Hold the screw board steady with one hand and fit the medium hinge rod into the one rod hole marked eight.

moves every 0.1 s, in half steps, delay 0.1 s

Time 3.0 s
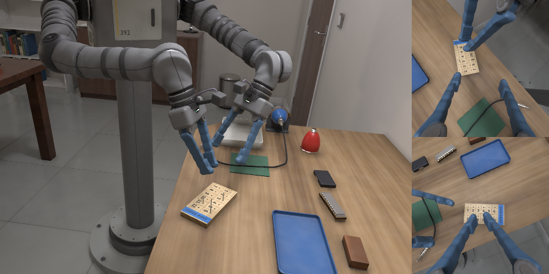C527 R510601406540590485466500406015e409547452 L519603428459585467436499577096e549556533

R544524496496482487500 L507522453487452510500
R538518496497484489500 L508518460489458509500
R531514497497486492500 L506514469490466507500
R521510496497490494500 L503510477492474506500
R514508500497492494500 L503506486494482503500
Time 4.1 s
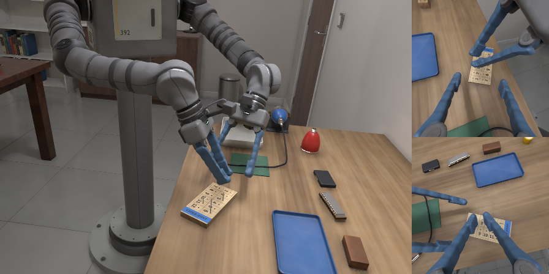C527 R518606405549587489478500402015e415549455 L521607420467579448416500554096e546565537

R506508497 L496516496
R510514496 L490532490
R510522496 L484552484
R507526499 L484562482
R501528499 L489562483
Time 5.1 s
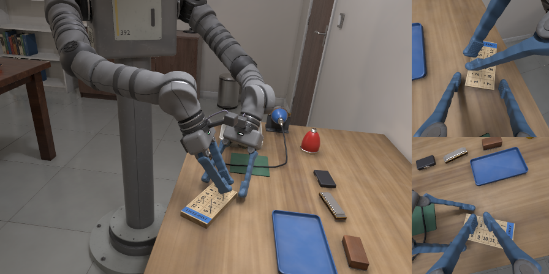C527 R520612404549587489478500402015e418551458 L518622416467579448416500554096e540570533

R500502500
L500502500500500500464
hold
hold
hold
hold
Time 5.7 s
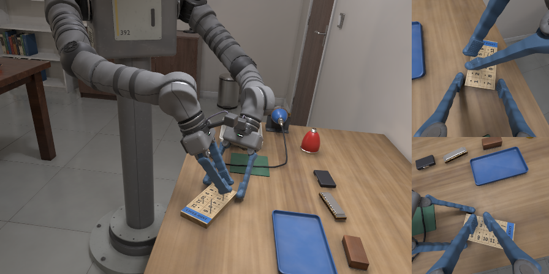C527 R520612404549587489478500402015e418551458 L518622416467579448416500554074e539570533

hold
hold
hold
R500510500
R500520500
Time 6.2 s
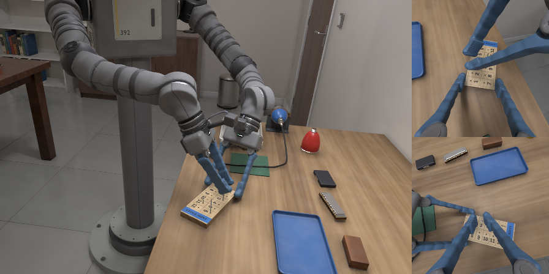C527 R520612404549587489478500402015e418551458 L518622416467579448416500554074e539570533

R500524500
R500522500
R499520499
R500518500
hold
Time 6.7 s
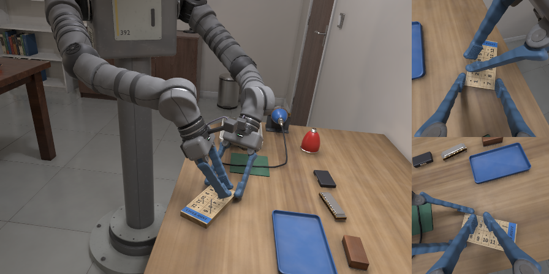C527 R520616404549587489478500402015e419553459 L518622416467579448416500554074e539570533

hold
hold
hold
R500500500500502500485
hold
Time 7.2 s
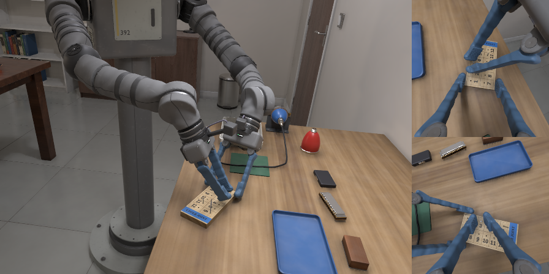C527 R520617404549587489478500402015e420553459 L518622416467579448416500554074e539570533

hold
hold
hold
hold
L500498500
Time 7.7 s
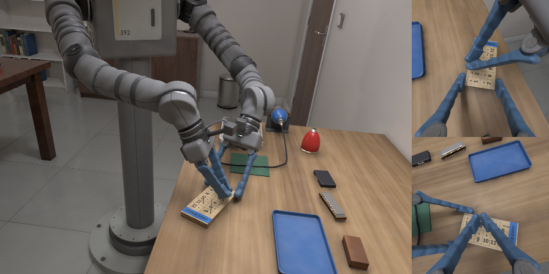C527 R520617404549587489477500403001e419553459 L518622416467579448416500554074e539570533

hold
R500504500
hold
hold
hold
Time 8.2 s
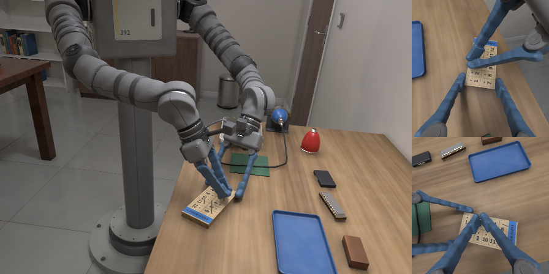C527 R520617404550586489478501403000e419553459 L518622416467579448416500554074e539570533

hold
R499502499499500501500
R497500500
R497498500
R499504499499502501500 L499500501500500500500
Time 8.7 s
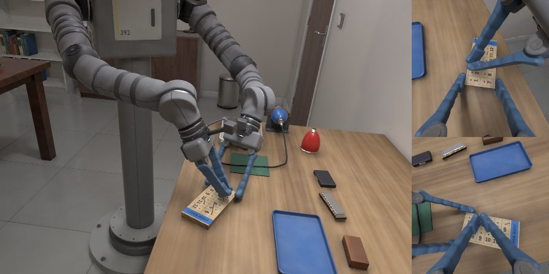C527 R519616405550586491479502402000e418553459 L518622416467578447415501553074e539570534

R506502500 L501500499501500501500
hold
hold
hold
R499500499500500500518
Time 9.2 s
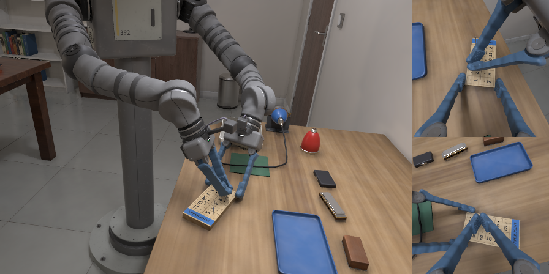C527 R520616405549586489478500402000e419553459 L518622415467579448415500553074e539570533

R499500499
hold
hold
R500498500
hold
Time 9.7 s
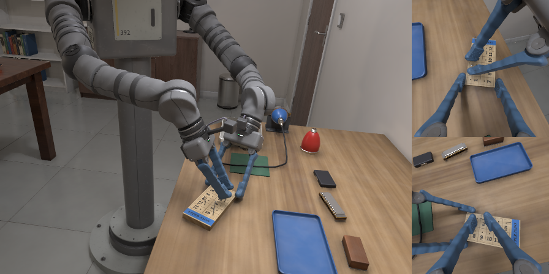C527 R520616405549586489478500402018e419553459 L518622415467579448415500553074e539570533

hold
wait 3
L500500500500500500511
hold
hold
hold
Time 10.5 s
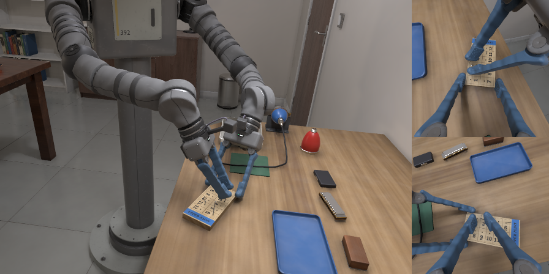C527 R520616405549586489478500402018e419553459 L518622415467579447415501553074e539570533

hold
L500500500
hold
hold
R500502500
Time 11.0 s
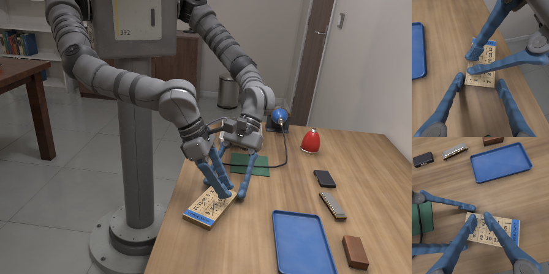C527 R520616405549586489478500402018e419553459 L518622415467579448415500553085e539570533

R500504497
R499508496 L499500499
R499510493 L497500497500496500500
R499510493 L496500496500494500500
R500510494 L496500496500492500500
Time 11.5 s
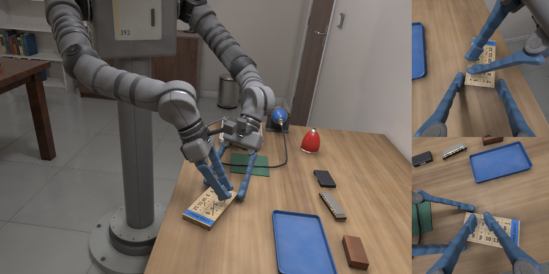C527 R520617404549586489478500402018e419553459 L518622415468579447415500553085e539570533

R500508494
L497500497
L500500497500498500500
hold
R500500500
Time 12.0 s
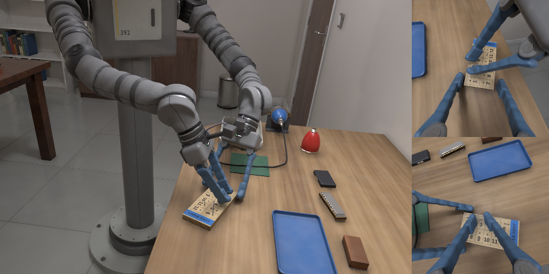C527 R520618404549586489478500402018e420553460 L518622415469579446413500550085e539570533

hold
hold
L500500500500500500475
hold
hold
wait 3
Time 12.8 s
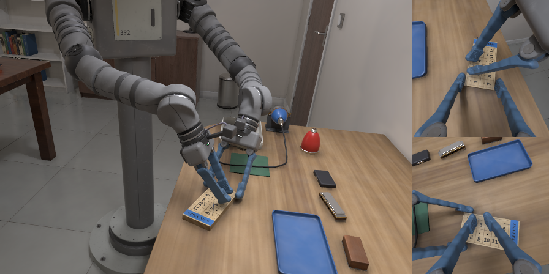C527 R520618404549586489478500402018e420553460 L518622415469579446413500550075e539570533

hold
hold
R501500499
R504502493
R507504490
R507504490
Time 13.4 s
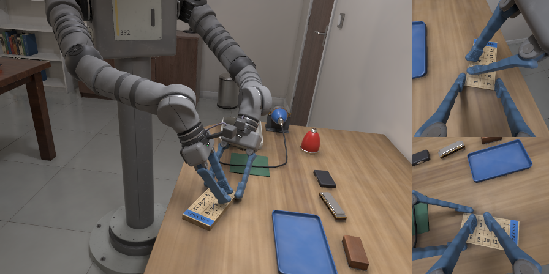C527 R520619403549586489478500402018e422553460 L518622415469579446413500550074e539570533

R503504492
R500502494
R499502496
R496500496
R497500497
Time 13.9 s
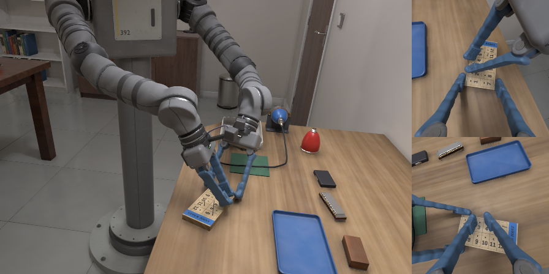C527 R520619402549586489478500402018e424552461 L518622415469579446413500550074e539570533

R499500499
hold
hold
R500500503
R500500506
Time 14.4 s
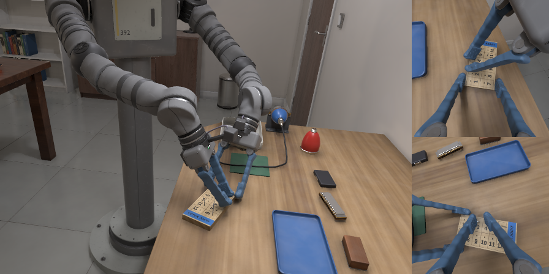C527 R520619402549586489478500402018e424552461 L518622415469579446413500550074e539570533

R501500510
R500500511
R501500513
R500500514
R501500513
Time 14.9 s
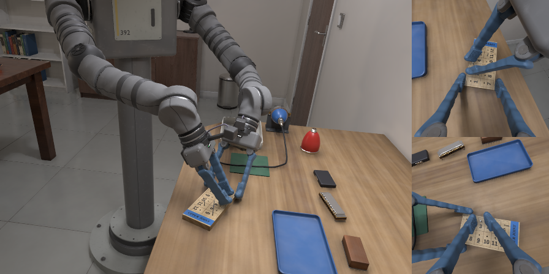C527 R520619404549586489478500402018e422553460 L518622415469579446413500550074e539570533

hold
R503500506
R503500503
hold
hold
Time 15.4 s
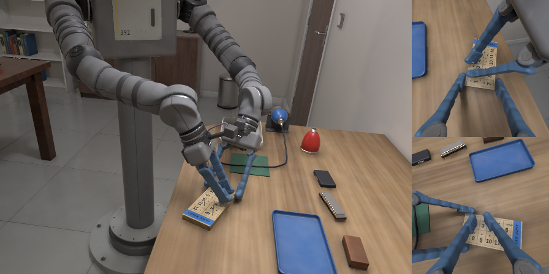C527 R521619405549586489478500402018e421554460 L518622415469579446413500550074e539570533

R501500501
hold
hold
R501500501
hold
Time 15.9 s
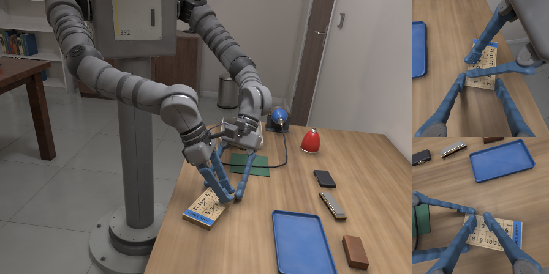C527 R521619405549586489478500402018e421554460 L518622415469579446413500550074e539570533

R503500503
hold
hold
R497498497
R494496492
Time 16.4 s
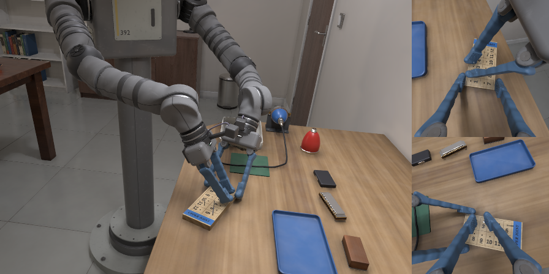C527 R521619405549586489478500402018e421554460 L518622415469579446413500550074e539570533

R491486489
R490474487
R494466492
R497464494
R500474497
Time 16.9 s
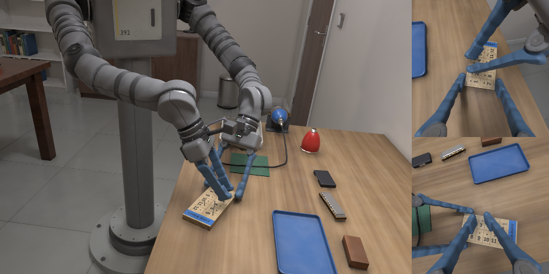C527 R520615403549586489478500402018e420552459 L518622415469579446413500550074e539570533

R499484499
hold
hold
hold
hold
R501510499500500500495 L500500500500500500510
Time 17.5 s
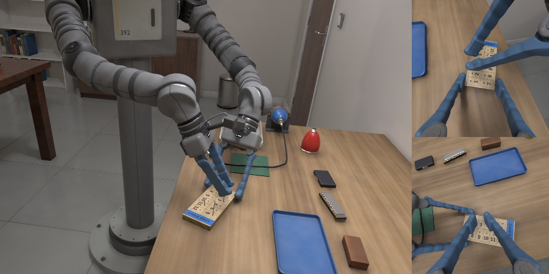C527 R520612403549586489478500402018e419551458 L518622415469579446413500550074e539570533

R501520499 L500500500500500500508
R500530500
R500532500
R500528500
R501520499
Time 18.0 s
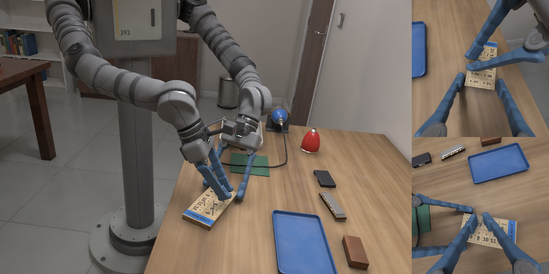C527 R520617403549586489478500402013e420552459 L518622415469579446413500550082e539570533

R500512500
R500506500
hold
hold
hold
hold
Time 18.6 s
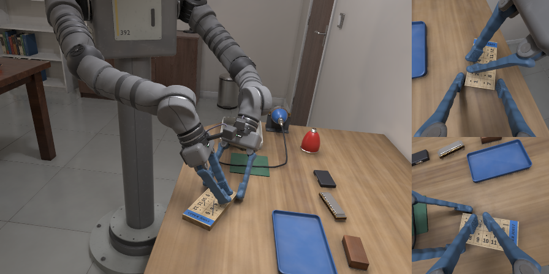C527 R520619403549586489478500402013e421553460 L518622415469579446413500550082e539570533

hold
R500500500500500500487
hold
hold
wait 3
R499500499
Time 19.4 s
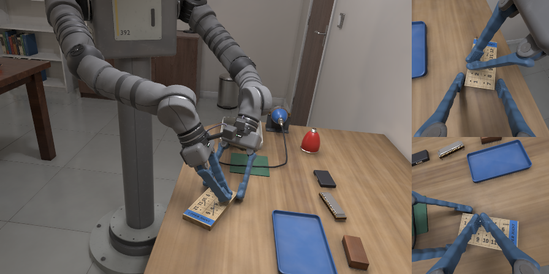C527 R520619403549586489478500402000e421553460 L518622415469579446413500550082e539570533

R500498500
R500494500
R500492500
R501490501
hold
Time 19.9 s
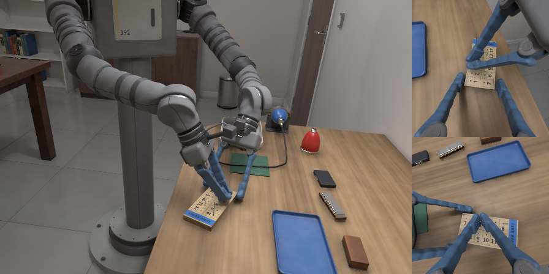C527 R520618403549586489478500402000e421553460 L518622415469579446413500550082e539570533

hold
hold
hold
hold
hold
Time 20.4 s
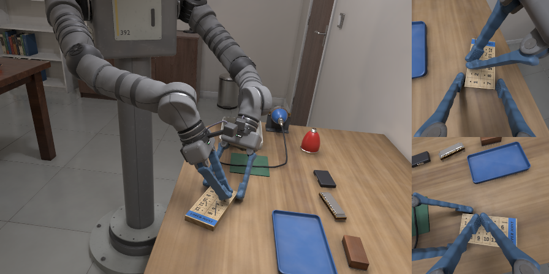C527 R520617403549586489478500402000e421553460 L518622415469579446413500550082e539570533

hold
hold
hold
hold
hold
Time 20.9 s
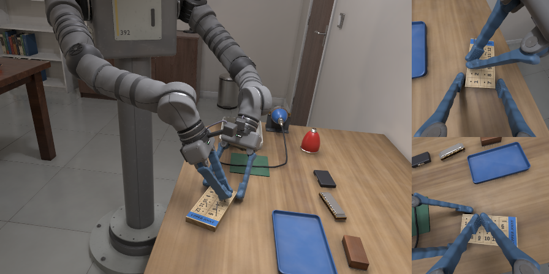C527 R520617403549586489478500402000e421553460 L518622415469579446413500550082e539570533

hold
hold
hold
hold
hold
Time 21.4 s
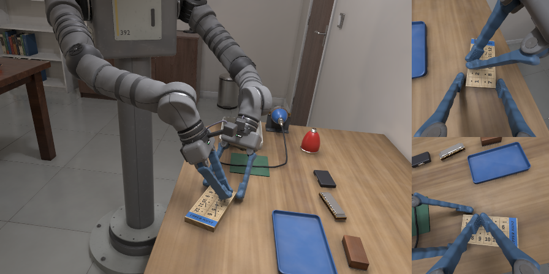C527 R520617403549586489478500402000e421553460 L518622415469579446413500550082e539570533

R499496499
R499492499
R500488500
R500486500500500500510
R500486500500500500509
R500488500
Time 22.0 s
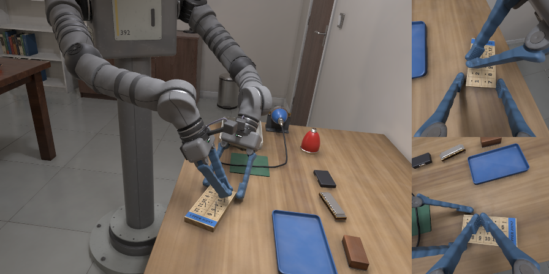C527 R520615403549586489478500402000e420552459 L518622415469579446413500550082e539570533

hold
hold
hold
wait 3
R503506500 L497500500499498501505
R504514499 L497500500497494503500
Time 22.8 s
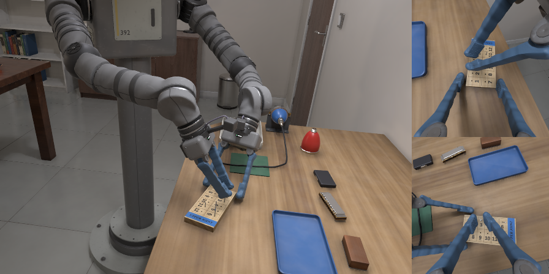C527 R520614403549586489478500402015e420552459 L518622415469579446413500550082e539570533

R504520499 L497500500494492503500
R503524500 L499498499493490504500
R501522499 L497500500493490504500
R500518500 L497500500493490504500
L499500499494492503500
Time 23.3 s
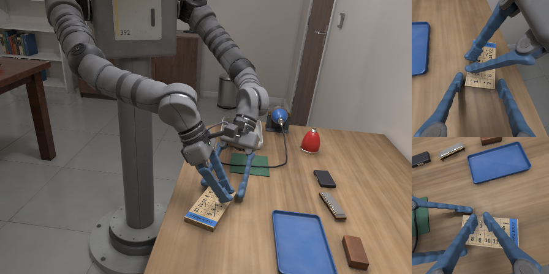C527 R520618403549586489478500402015e422553460 L517622414471576441410500544087e539574536

hold
R500502500 L500500500
hold
hold
hold
R500500500500500500485
